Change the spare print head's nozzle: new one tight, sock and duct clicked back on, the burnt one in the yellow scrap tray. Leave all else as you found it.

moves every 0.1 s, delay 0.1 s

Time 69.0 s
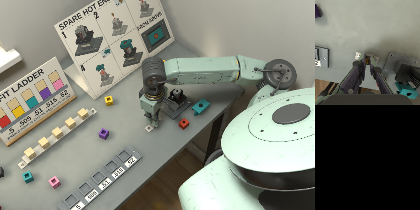C555 R499769425500600500553500585010e589717427

R500471499
R501463500
R505458505e502479493
R512460512
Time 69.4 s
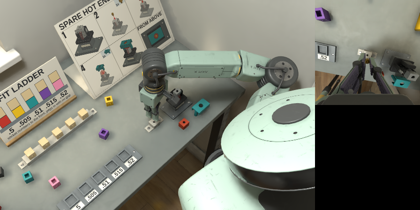C555 R500756426500600500553500585010e589710425

R522470522500501500500
R529482530
R532494533
R530500531e520499486
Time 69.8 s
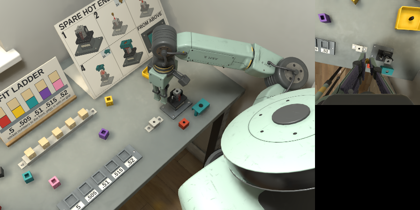C555 R509744436499600500553501585010e596710421

R524501524e517489484
R516501516e510491489
R508501508e505497495
hold
